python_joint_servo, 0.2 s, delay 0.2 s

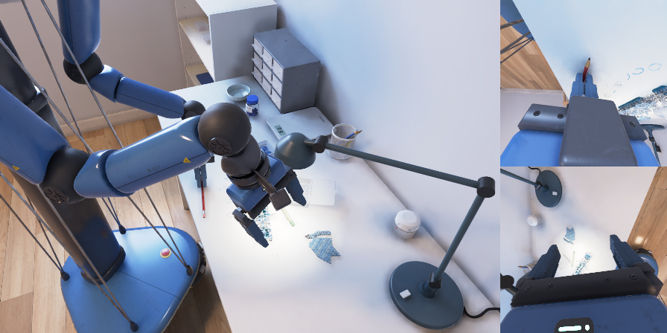R joints -16 25 97 2 -99 -139, 624 -57 1070, 38 14 -92, -36 -89 -28, 94. L joints 15 -25 98 23 -68 99, 292 189 769, 20 -32 -93, 85 53 0, 6. Torso joints 785. Camera 727 -425 1591, -28 64 -71, 92 40 0
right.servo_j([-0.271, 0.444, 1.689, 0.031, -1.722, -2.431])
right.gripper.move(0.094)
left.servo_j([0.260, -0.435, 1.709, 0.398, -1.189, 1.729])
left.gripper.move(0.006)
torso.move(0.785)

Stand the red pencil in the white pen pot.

left.servo_j([0.261, -0.467, 1.837, 0.386, -1.277, 1.767])
left.gripper.move(0.000)
